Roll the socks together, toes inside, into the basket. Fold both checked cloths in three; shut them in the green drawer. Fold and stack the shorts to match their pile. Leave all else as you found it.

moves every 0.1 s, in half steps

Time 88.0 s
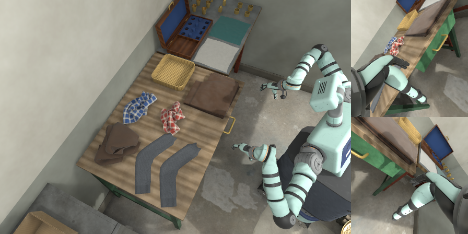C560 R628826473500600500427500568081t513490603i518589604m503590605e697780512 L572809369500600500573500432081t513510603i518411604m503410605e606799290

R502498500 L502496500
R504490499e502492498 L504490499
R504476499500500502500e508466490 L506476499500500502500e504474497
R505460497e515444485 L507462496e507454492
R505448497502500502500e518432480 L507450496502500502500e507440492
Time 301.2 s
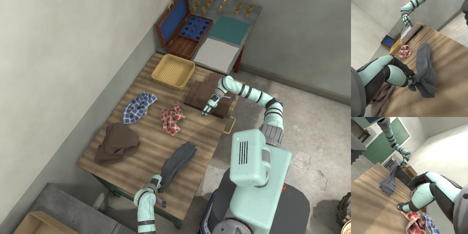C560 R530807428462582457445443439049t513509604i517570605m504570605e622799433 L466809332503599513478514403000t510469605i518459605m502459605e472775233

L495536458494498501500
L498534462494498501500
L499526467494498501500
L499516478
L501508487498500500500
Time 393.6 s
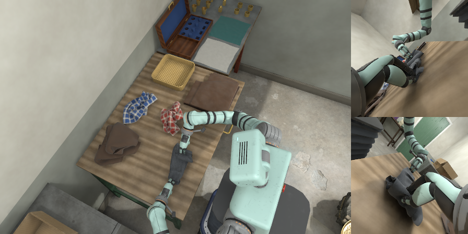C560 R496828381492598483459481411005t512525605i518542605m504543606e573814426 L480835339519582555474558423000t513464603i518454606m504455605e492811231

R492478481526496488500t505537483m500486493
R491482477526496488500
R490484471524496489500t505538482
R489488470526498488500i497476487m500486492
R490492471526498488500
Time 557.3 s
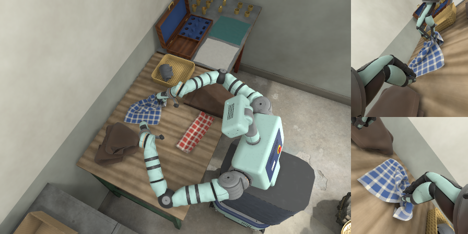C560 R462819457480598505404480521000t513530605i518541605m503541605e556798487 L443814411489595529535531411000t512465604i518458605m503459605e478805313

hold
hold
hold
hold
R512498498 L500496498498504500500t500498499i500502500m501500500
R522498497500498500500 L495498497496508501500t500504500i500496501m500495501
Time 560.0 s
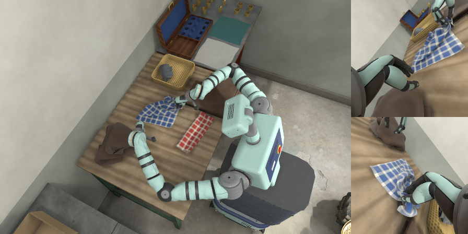C560 R490824453484599503403483515000t512530605i518543606m504544605e574798498 L439815410497598521514521403022t513478605i518443605m504444605e477803320

R503500504t500491500i500514500m499514501
R503500504t500489500i500514499m500511500
R504500501t500495500i500506499m500504500
R504500501i500501500
Rm500499500
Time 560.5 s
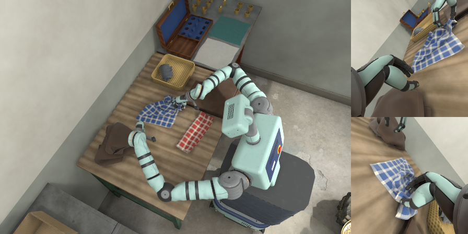C560 R490825454484599503403483515024t512522604i518558605m504558605e575799499 L439815410497598521514521403022t513478605i518443605m504444605e477803320

hold
hold
R501478494500502500500
R498460488500504498500
R494460479499506494500
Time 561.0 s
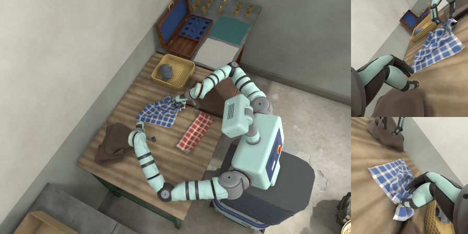C560 R490821453484599503403484517023t513522604i518557605m504557605e573796498 L439815410497598521514521403022t513478605i518443605m504444605e477803320

R489468468498506492500
R478484454498510492500
R469500439498512492500
R467510431498512490500
R468516433498512490500
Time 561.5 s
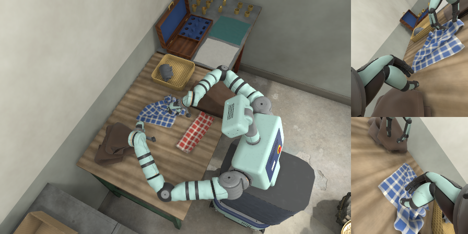C560 R482820437495600502404494527023t513522604i518557605m504557605e557791488 L439815410497598521514521403022t513478605i518443605m504444605e477803320

R472526447498508492500
R479534459497506495500
R486534470497504495500
R492528481499502496500
R496514491
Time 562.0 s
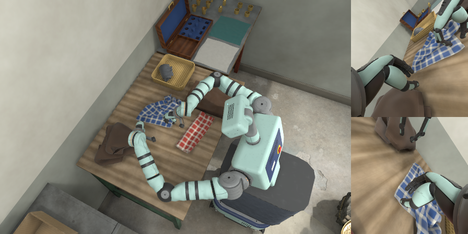C560 R477829428501600501405500532023t513522604i518557605m504557605e547793478 L439815410497598521514521403022t513478605i518443605m504444605e477803320

hold
hold
hold
R504520497
R505540495
R505528497
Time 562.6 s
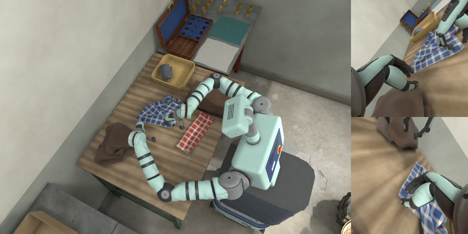C560 R477834427500600500405500532023t513522604i518557605m504557605e546797478 L439815410497598521514521403022t513478605i518443605m504444605e477803320

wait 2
R502498500
hold
R502500500
R502502500
hold
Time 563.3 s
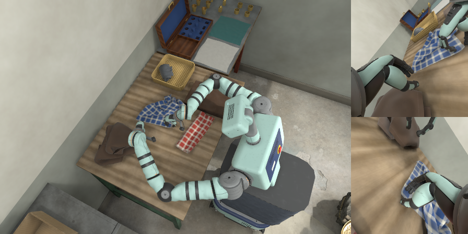C560 R477835427500600501405500532022t513522604i517556605m504557605e547798478 L439815410497598521514521403022t513478605i518443605m504444605e477803320

hold
hold
R506502499t500504500i500496500m500496500
R510502498
R510502498t500504500i500495500m500496500
R510502498t500503500i500495500m500496500
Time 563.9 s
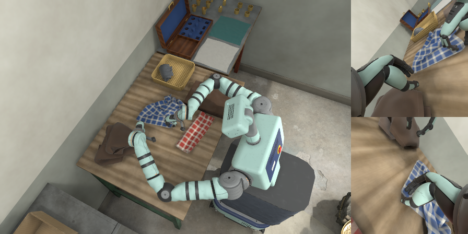C560 R478835427500600501405499532015t513525604i517553605m504553605e547798478 L439815410497598521514521403022t513478605i518443605m504444605e477803320

R510502498t500503500i500495500m500496500
R510504498t500504500i500494500m500496500
R510504498t500504500i500496500m500495500
R510504498t500504500i500499499m500496500
Rt500505500m500495500
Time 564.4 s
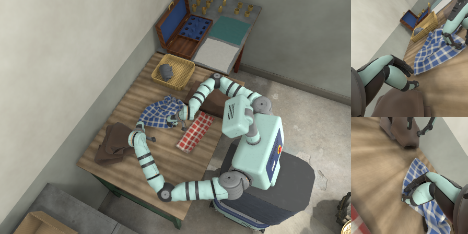C560 R480835427499600500405499532008t512528605i518552606m504546605e547797479 L439815410497598521514521403022t513478605i518443605m504444605e477803320

R504504499t500505500m500495500
R504502499t501506500m500495500
Rt501503499i500499500m500495500
Rt501504499m500499500
Rt502516494i500490497m500497498
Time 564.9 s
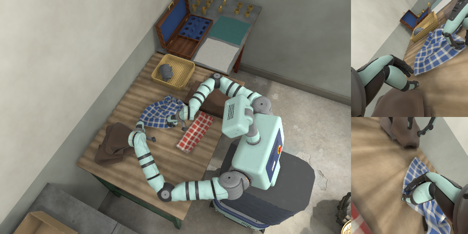C560 R480835426500600500405500532004t512530605i518553606m504541605e547797479 L439815410497598521514521403022t513478605i518443605m504444605e477803320

Rt504528487i499482493m501493495
Rt505534482i499478490m501490494
Rt504528484
hold
L503494495
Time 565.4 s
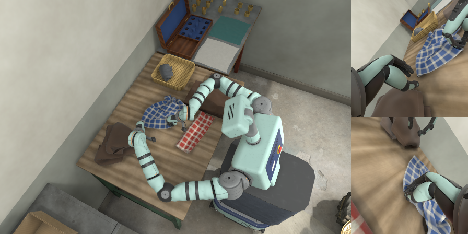C560 R480835426500600501405500532000t512541602i516547604m504535602e547797479 L439815410497598521514521403022t513478605i518443605m504444605e477803320

R502496500 L508490480
R502492500500500502500 L513484463
R502486500501500504500 L519476445502500500500
R500478500501498504500 L523472434504500499500
R498472500501498504500i501482491 L522470432504500501500
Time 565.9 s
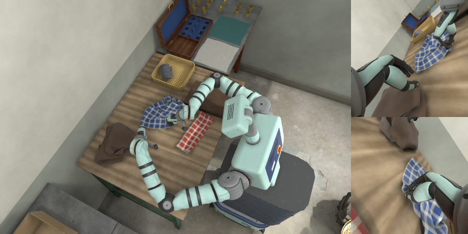C560 R479832426498600501405498531000t512541602i516547604m504535602e547796479 L443810397496597523515523404022t513478605i518443605m504444605e478802308

R496468503501498506500 L520472439504500499500
R495466505501498506500 L517478454504502499500
R495464505501498506500 L512486469
R493460506502496508500
R491454508502494508500 L504496497
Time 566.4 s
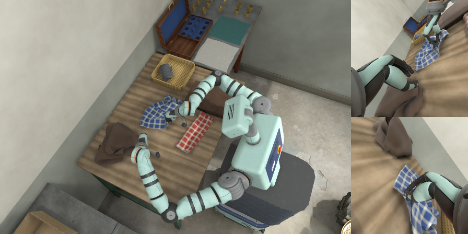C560 R477822428492600502404491528000t512542602i516547604m504534601e548792480 L446806388496597525514525404022t513478605i518443605m504444605e482800297

R488448511502492508500 L502496500500500500500
R484440512502492510500
R482434514502494510500
R481432516502494510500
R479432517502492510500
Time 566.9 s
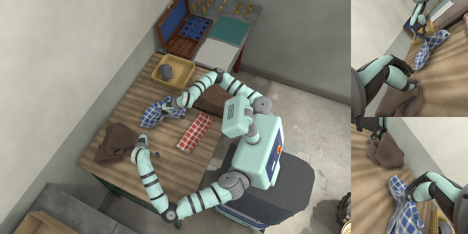C560 R471806431483599503404483521000t512542602i516547604m504534601e549786480 L446806387496597525514526404022t513478605i518443605m504444605e482800297

R477432517502492510500
R479432517502492512500
R481434516502494512500
R481436516502494510500
R481438516500494508500
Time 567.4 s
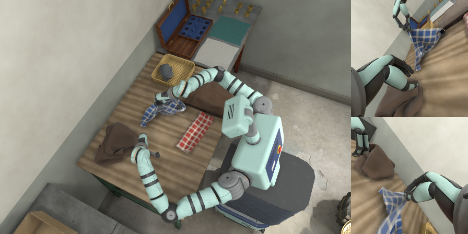C560 R464788436475597503404474514000t512542602i516547604m504533601e548781478 L446806387496597525514526404022t513478605i518443605m504444605e482800297

R481438516500494510500
R481438516502494510500
R481440518502494510500
R483440518500494510500
R483444518500494508500
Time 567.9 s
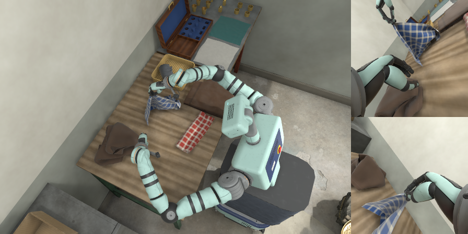C560 R458772440467594502406467508000t512542602i516547604m504533601e547776475 L446806387496597525514526404022t513478605i518443605m504444605e482800297

R485450515502496508500
R488460511502498508500
R493470508501498506500
hold
R502494502
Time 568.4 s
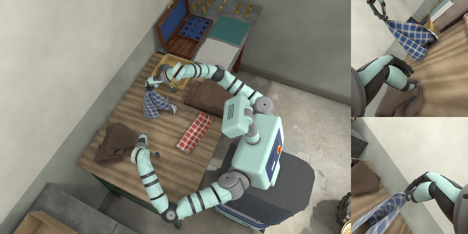C560 R455764443463593502407463505000t512542602i516547604m504533601e546772472 L446806387496597525514526404022t513478605i518443605m504444605e482800297

hold
hold
hold
hold
hold
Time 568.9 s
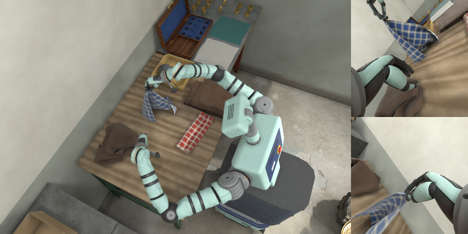C560 R454764443463593502407463505000t512542602i516547604m504533601e546772472 L446806387496597525514526404022t513478605i518443605m504444605e482800297

R506498501 L504496501
hold
R504498501
L502496502
hold
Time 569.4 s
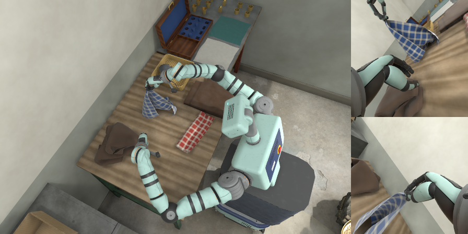C560 R455764443463593502407463505000t512542602i516547604m504533601e546773473 L446806388496597525514526404022t513478605i518443605m504444605e482800297

hold
R504496501
hold
hold
hold
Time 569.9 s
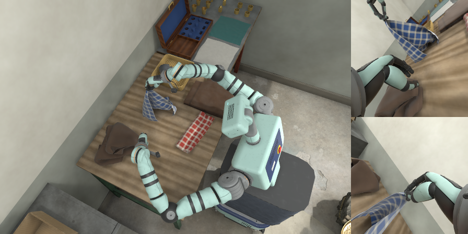C560 R455764443463593502407463505000t512542602i516547604m504533601e546773473 L446806388496597525514526404022t513478605i518443605m504444605e482800297

hold
hold
hold
hold
hold
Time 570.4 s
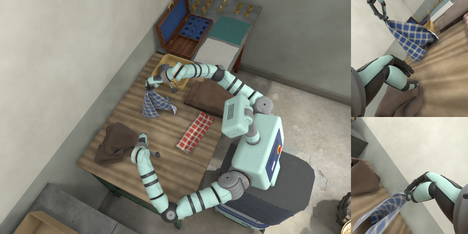C560 R455764443463593502407463505000t512542602i516547604m504533601e546773473 L446806388496597525514526404022t513478605i518443605m504444605e482800297

hold
hold
hold
hold
hold
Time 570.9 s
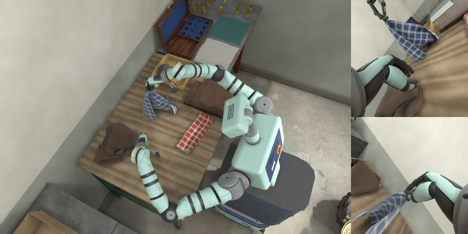C560 R455764443463593502407463505000t512542602i516547604m504533601e546773473 L446806388496597525514526404022t513478605i518443605m504444605e482800297

hold
hold
hold
hold
hold
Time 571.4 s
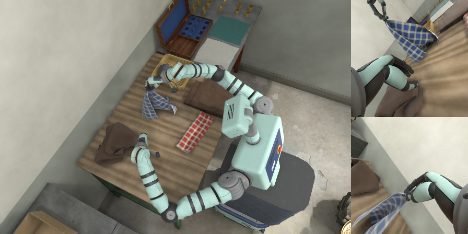C560 R455764443463593502407463505000t512542602i516547604m504533601e546773473 L446806388496597525514526404022t513478605i518443605m504444605e482800297

hold
hold
hold
hold
hold
hold
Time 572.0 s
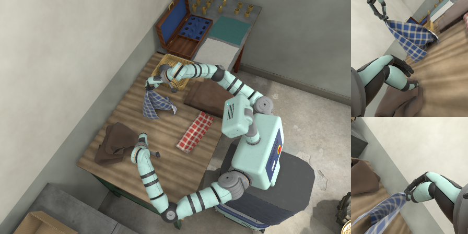C560 R455764443463593502407463505000t512542602i516547604m504533601e546773473 L446806388496597525514526404022t513478605i518443605m504444605e482800297

hold
hold
R500494490
R497490478
R495488466
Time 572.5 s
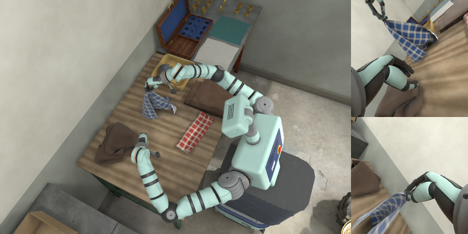C560 R454764440463593502407463505000t512542602i516547604m504533601e545772471 L446806388496597525514525404022t513478605i518443605m504444605e482800297

R496488460
R497490458
R499496457
R502508461
R505522464
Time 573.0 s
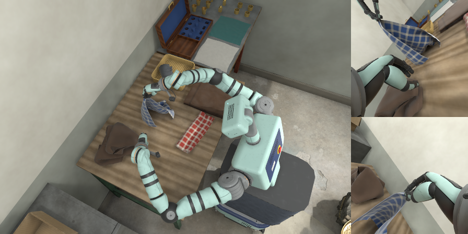C560 R453764429463593502407463505000t512542602i516547604m504533601e542770465 L446806388496597525514526404022t513478605i518443605m504444605e482800297

R510530481500498500500
R515534501500496498500
R518534519498496498500
R523534530500496498500
R523532534500496498500
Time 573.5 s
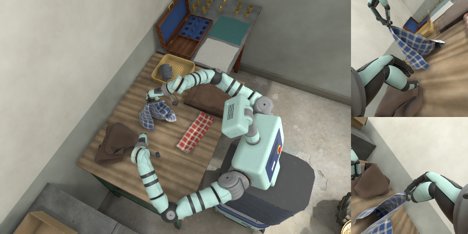C560 R456774430464593501407464503000t512542602i516547604m504533601e544777471 L446806388496597525514526404022t513478605i518443605m504444605e482800297

R523530534500494498500
R523528532499494496500
R523526532499496496500
R523526532500496498500
R523526534500496498500
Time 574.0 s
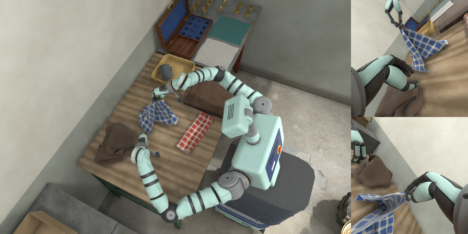C560 R461782439465594499406465499000t512542602i516547604m504533601e550784481 L446806388496597525514526404022t513478605i518443605m504444605e482800297

R524524536501494496500
R524524536
R524522536500496498500
R524520538500494498500
R524518538499496496500
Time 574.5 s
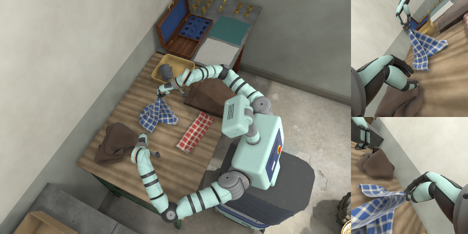C560 R467790449468595498406467494000t512542602i516547604m504533601e558789489 L446806388496597525514526404022t513478605i518443605m504444605e482800297

R522516534499496496500
R518510527
R514506519500498500500
R508502511
hold
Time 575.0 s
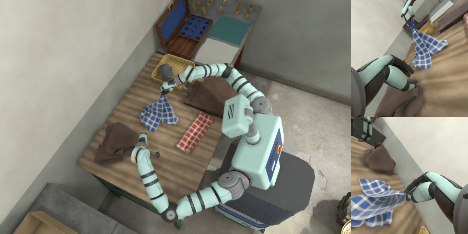C560 R471793456469595497405469492000t512542602i516547604m504533601e564792493 L446806388496597525514526404022t513478605i518443605m504444605e482800297

hold
hold
hold
L505502515498504500500
L507510531496508501500
L509516545494514499500
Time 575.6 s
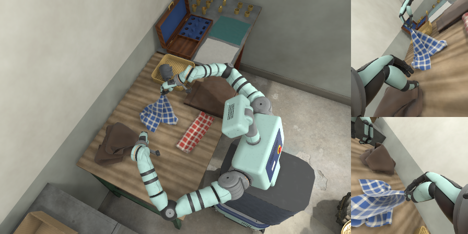C560 R471793455469595497405469492000t512542602i516547604m504533601e564792493 L447807391497597524511524404022t513478605i518443605m504444605e480801300

L510522555490518500500
L511526561488520501500
R504496499 L513528563490522500500
L512530559490522502500
L511530553488522502500
